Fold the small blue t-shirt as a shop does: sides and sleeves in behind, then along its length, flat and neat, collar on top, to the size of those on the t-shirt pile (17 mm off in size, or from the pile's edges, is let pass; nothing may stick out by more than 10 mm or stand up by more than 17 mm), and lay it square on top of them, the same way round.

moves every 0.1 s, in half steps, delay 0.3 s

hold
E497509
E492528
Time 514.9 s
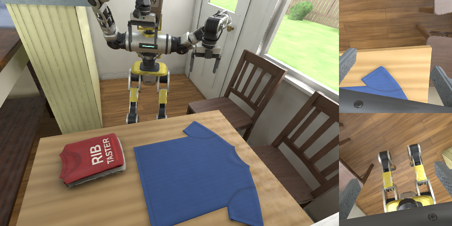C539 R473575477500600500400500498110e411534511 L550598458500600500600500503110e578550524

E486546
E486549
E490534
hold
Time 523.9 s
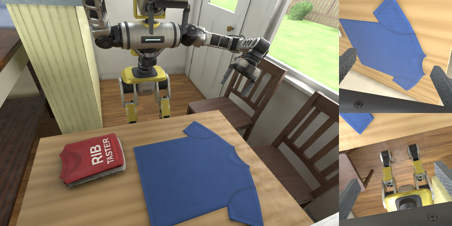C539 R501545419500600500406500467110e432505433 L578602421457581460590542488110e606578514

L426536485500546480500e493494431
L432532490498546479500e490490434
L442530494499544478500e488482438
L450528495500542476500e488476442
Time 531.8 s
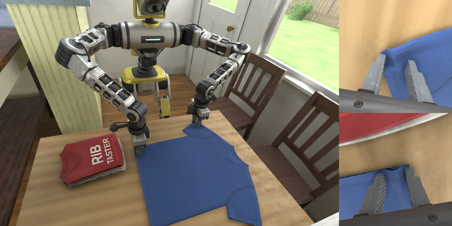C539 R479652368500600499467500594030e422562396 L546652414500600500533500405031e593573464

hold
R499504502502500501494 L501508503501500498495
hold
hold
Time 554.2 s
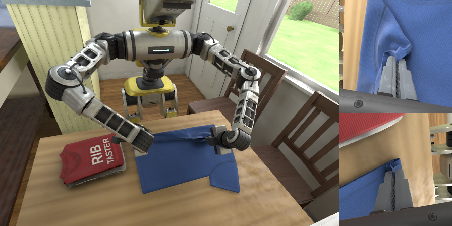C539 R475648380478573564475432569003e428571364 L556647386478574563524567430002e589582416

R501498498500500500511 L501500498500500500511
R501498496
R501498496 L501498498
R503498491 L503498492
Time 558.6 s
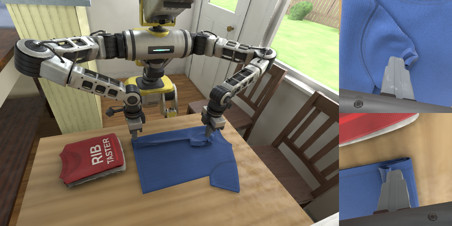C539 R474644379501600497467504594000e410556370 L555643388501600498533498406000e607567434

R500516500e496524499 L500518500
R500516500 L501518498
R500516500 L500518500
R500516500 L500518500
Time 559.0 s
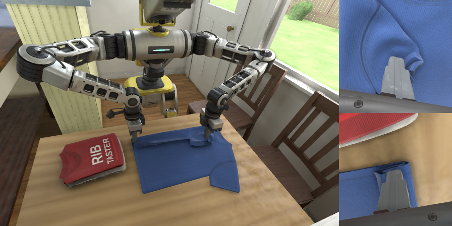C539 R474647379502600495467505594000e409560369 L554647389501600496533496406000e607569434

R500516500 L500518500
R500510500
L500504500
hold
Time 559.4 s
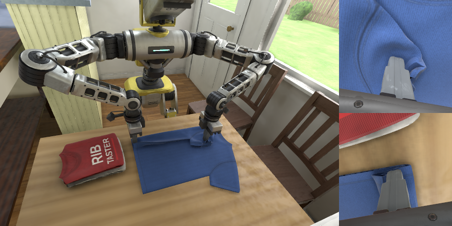C539 R474651379502600495467505594000e410563369 L555651389501600496533496406000e607571434

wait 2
R501502496500500500510 L501502496500500500510
R502502494500500500512 L503502492500500500516
R502502494 L503502491
R502502494500500500506 L503502492500500500508
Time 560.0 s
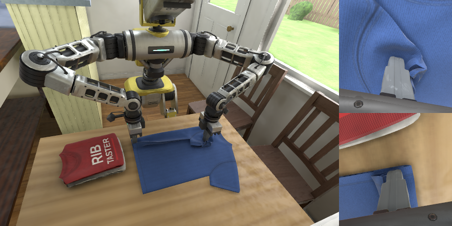C539 R474651379502600495467505594000e410564369 L555651389501600496533496406000e607572434

R503502492 L503502491e498492495
R503502492500500500506 L503502491500500500508
R503502491 L506502489
R503502491500500500506 L503502491500500500508
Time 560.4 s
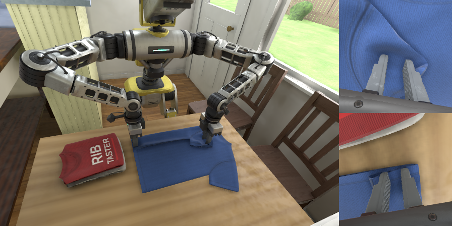C539 R474651378502600495467505594018e410564369 L555651387501600496533496406024e606572433

R503502491 L503502491
R503502492500500500506 L503502491500500500508
R503502492 L503502491
R503502492500500500506 L503502491500500500508
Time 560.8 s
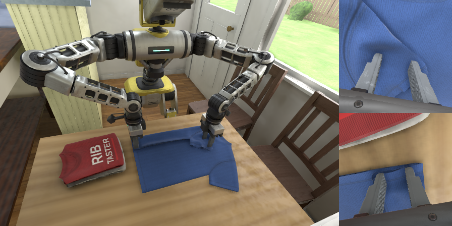C539 R475651377502600495467505594030e410564369 L556651385501600496533496406040e606571432

R503502492 L505502491
R503502492500500500506 L505502491500500500508
R503502492 L503502491
R503502492498500499506 L503502491500500500508
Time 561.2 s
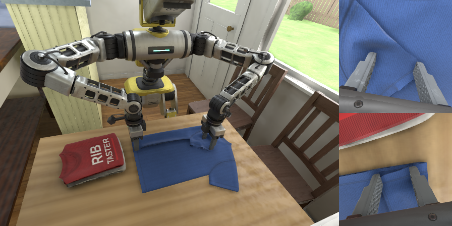C539 R475651375501600495467505594042e411563368 L556651384501600496533496406056e605571432

R503502492 L504502489
R503502492500500500506 L503502491499500497508
R503502491 L503502491
R503502491 L503502491
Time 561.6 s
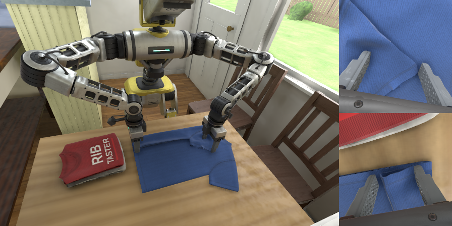C539 R476651374501600495467505594054e411563368 L557651382501600496533496406072e605571431

hold
hold
hold
R501490498 L501490498
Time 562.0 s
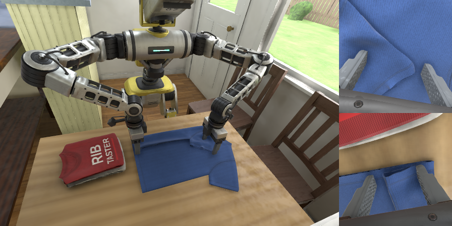C539 R476651373501600496467504594060e412563368 L558651380502600496533496406081e604571430

R501478498 L501478496
R501472498 L501472496
R501470496498500499497 L503470497500500500495
R506460483e494474504 L508460484
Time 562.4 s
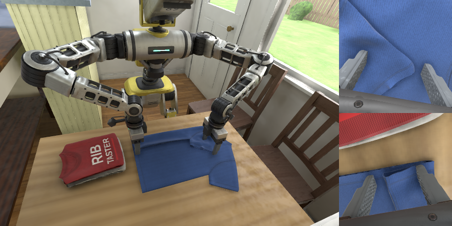C539 R476650372501600496467504594060e412563368 L558650380502600496533496406080e604571430

R511452470e499470504 L511452468500500500495
R514448460e503472503 L512448460
R514452460502500501495e506478502 L514452460500500500495
R515462457e511484500 L516462455
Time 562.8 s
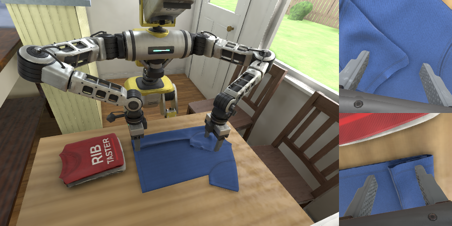C539 R477643371502600495467506594057e410559369 L559643378502600496533496406075e605567431

R517476451502500501500 L517476446502500501495
R520482448502500501500 L519482441
R520482448504500501495 L520482441502500501495
R520482448 L520482443502500501500
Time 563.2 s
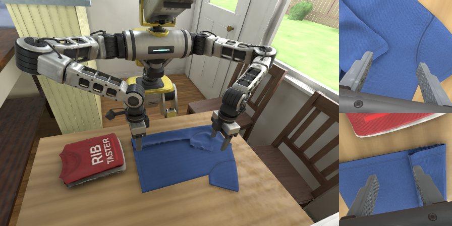C539 R480633362502600495467505594052e411554370 L562633369502600496533496406065e603563428

R518482447502500501497 L518482443502500501495
R518482449502500501500 L520482443502500501500e463494466
R520482448502500501497 L520482443502500501496
R520482448502500501500 L520482443
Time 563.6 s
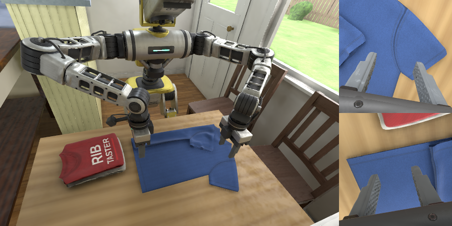C539 R484629351501600497467503594047e416554368 L566629356501600498533498406055e597564422

R518484449502500501500 L519484445
R515490457 L516490453500500500500
R513496464 L513496462
R512500466 L512500466
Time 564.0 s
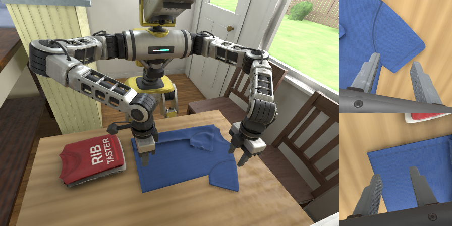C539 R488625339500600500467500594041e423554366 L570625344500600500533500406046e588563414

R511500470 L511500468
R507500481 L507500481
hold
hold
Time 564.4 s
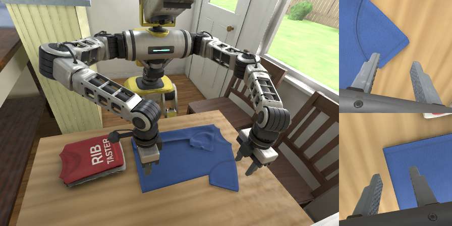C539 R491624331500600500467500594041e429555365 L573624335500600500533501406046e577565407

hold
L501502498
R500510500e502502501 L501510498e498506499
R500524500e502518501 L500524500e500522500
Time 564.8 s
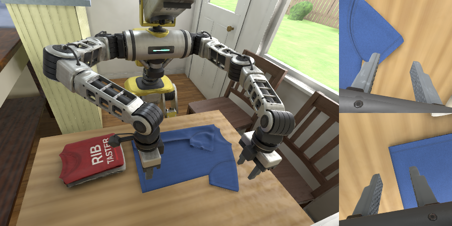C539 R492624328500600500467500594041e431556364 L574624333500600500533500406046e573566405

R500540500e502536501 L500540500e502538501
R500552500e500548500 L500552500e502548501
R500554500e501550498 L500554500e500548500
R500544500e500544500 L500544500e500542500
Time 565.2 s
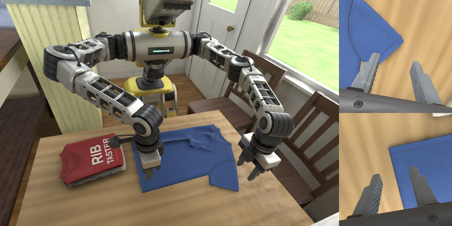C539 R492626328500600500467500594041e431557364 L574626333500600500533500406046e572568405

R500542500e500542500 L500540500e500542500
R500540500e500542500 L500540500e500542500
R500534500e500538500 L500536500e500538500
R500518500e499524502 L500518500e500524500
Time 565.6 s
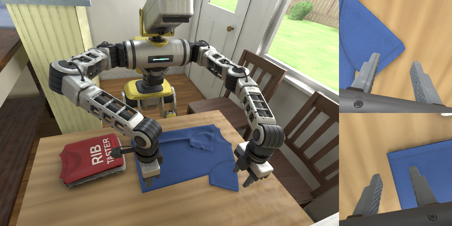C539 R492637328500600500467500594041e431567364 L574637333500600500533500406046e573578405

hold
hold
hold
hold
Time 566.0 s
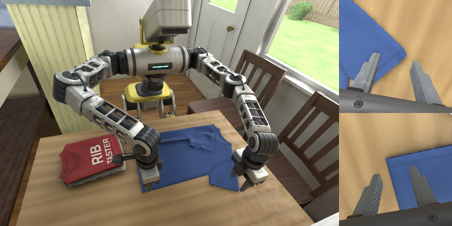C539 R492644328500600500467500594041e431575364 L574644333500600500533500406046e573586405

R500510500502500501500 L500510500
R497518501 L500518500502500501500
R497522501504500501500 L500522500504500501500
R497522501504500501500 L498522499
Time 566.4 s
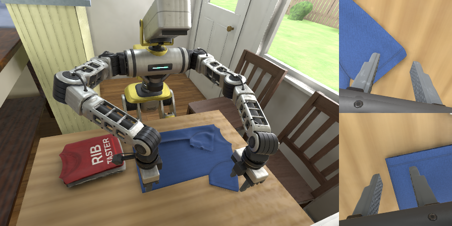C539 R492644328500600500467500594041e431575364 L574644333500600500533500406046e573586405

R499520502504500501500 L500522500502500501500
R499520502 L500520500504500501500
R499518502502500501500 L500518500
R498514499 L500514500
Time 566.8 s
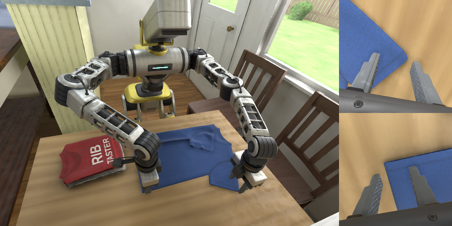C539 R492648329499600502467498594041e432577364 L574648333499600502533502406046e570589404

R500510500 L502512501
R500510500 L500510500
R500508500 L500508500
R500506500500500500495 L500508500500500500495
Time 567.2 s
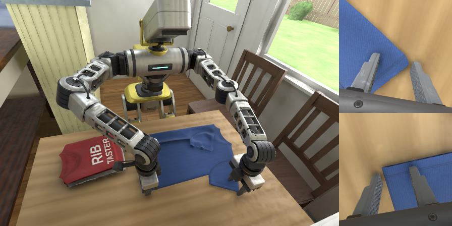C539 R491651329499600504467496594041e433579364 L574652333499600503533504406046e566592403

R499506502
R499506504500500500495 L499508502500500500493
R499506504 L499508504
R499506504500500500494 L498508506500500500496
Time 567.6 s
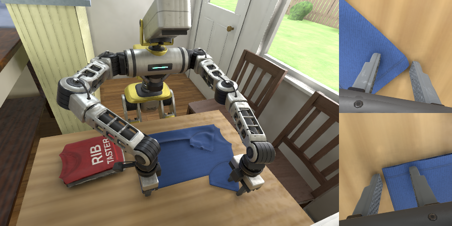C539 R491652329499600504467496594037e433580364 L574652333499600503533504406041e565592403

R498506506 L498508506
R498506506500500500496 L499508504500500500494
R498506506 L498508506
R498506506500500500496 L498508506500500500496
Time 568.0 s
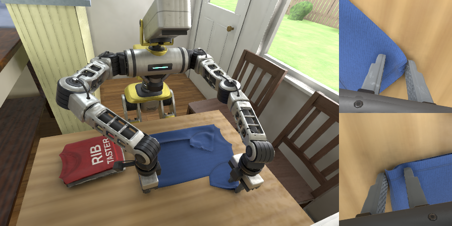C539 R491652330499600503467496594026e432580364 L573652334499600503533504406030e569591404

R498506506 L498508506
R499506504500500500495 L499508504500502500494
R498506506 L498508506
R498508506502500501497 L500508506500500500496
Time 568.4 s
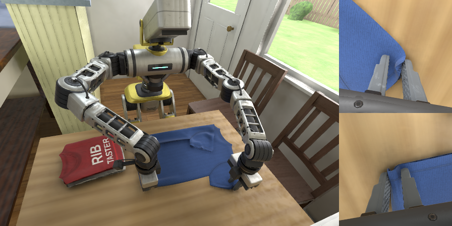C539 R491652331499600503467497594018e431579364 L573652335499600503533504406020e572591405

R498508506 L500508506
R498508506500500500497 L498508506500500500497
R495506507 L498508506
R496508505 L500508506
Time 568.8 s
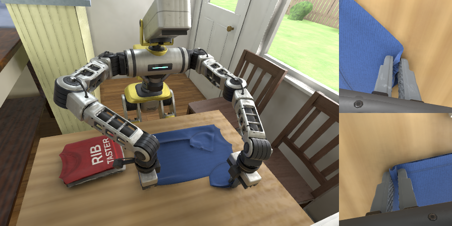C539 R491652332499600503467497594009e430579364 L573652336499600503532503405010e575590406

R496508505502500501500 L499508508
R498508506
R498508506 L499508504
hold
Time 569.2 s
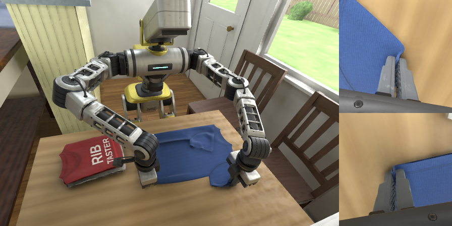C539 R490652333499600503467497594004e430579364 L572652337499600503532503405005e577590407

hold
hold
hold
R497496501496500499500 L499488504498500499500
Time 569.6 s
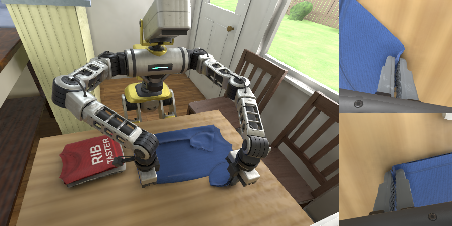C539 R490652333499600503467497594004e429579364 L572652338499600502532503405005e578590408

R499488502492500497500 L497466508494500498500
R499482502489500496500 L497454509492500497500e531466519
R499482504489500496500 L496456511492500497500e529464521
R499486504489500496500 L495460515492500497500
R499490504491500497500 L495462520492500497500
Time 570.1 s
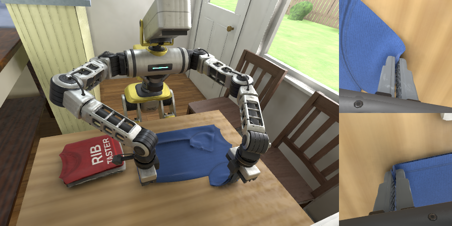C539 R490650334500600499467501594004e428578364 L572647339500600500532500405004e581587409

R498488506489500496500 L494462523492500497500
R497488508489500496500 L491464525492500497500
R497490508489500496500 L491468526492500497500
R497492508491500497500 L490470528494500498500
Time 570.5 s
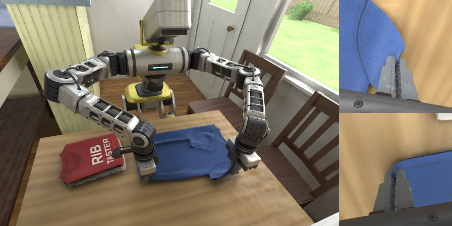C539 R490647334503600491467510594004e424575366 L571639342502600494532494406004e588581414

R497492509491500497500 L489472532494500498500
R497492509489500496500 L488472534492500497500
R495492509489500496500 L487476536492500497500
R496494511489500496500 L487480536492500499500e521478531
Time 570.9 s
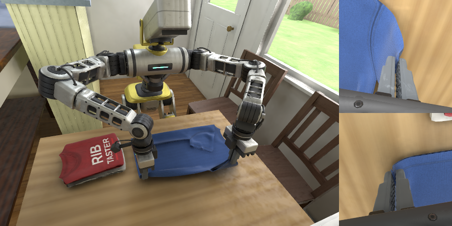C539 R489645336506598483467518593004e420573367 L569632348504599488532488406004e594576420

R496496511489500496500 L487482538492500497500e519480530
R496496511491500497500 L486484540494500498500
R496496511491500497500 L486490540494500498500
R496496511489500496500e489488507 L486492540492500497500
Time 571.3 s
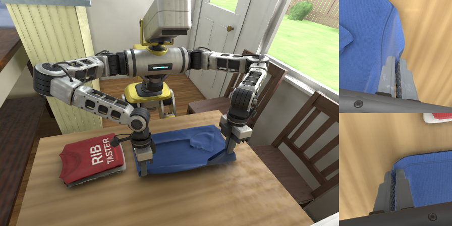C539 R488644338509596474468527591004e416571368 L566627356506598482532481407004e599572427

R495498513489500496500e487492506 L486496540492500497500
R495500513489500496500e485498505 L486500540492500497500
R494502513489500496500 L486502540492500497500
R496500511489500496500 L486504540494500498500
